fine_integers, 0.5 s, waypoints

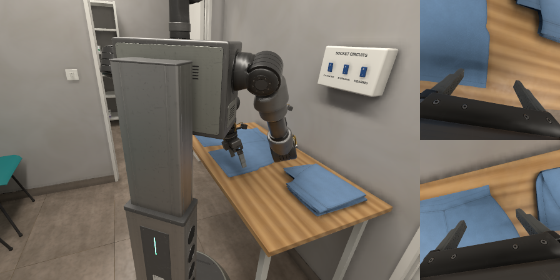R 576 -345 933, 24 -29 -93, -76 -65 0, 110. L 280 -176 894, 14 -32 -94, -80 -60 8, 110. Base. Camera -616 -315 1397, 87 27 -41, 31 -95 3
57612,-34516,93250,26674,-12195,5177,11000,27979,-17556,89351,25917,-12697,3994,11000,0,0,0

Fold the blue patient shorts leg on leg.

57633,-34509,93273,26676,-12194,5182,11000,28136,-14446,88635,27169,-12725,3794,11000,0,0,-1
